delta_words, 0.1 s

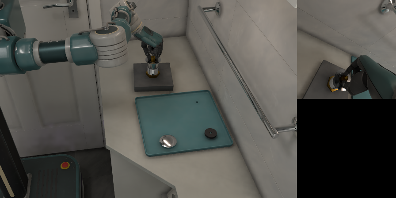R 27 762 1088, 4 100 -1, 99 -4 -12, 4, tips 11 33 124, 16 60 125, 7 44 66, -10 41 58, -21 40 53. Base. Camera 879, 1 67 74, 100 -1 0

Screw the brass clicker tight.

R right 0 cw 8 close 4t508527489i506472487m500500498r500500499l500501499 B500500500
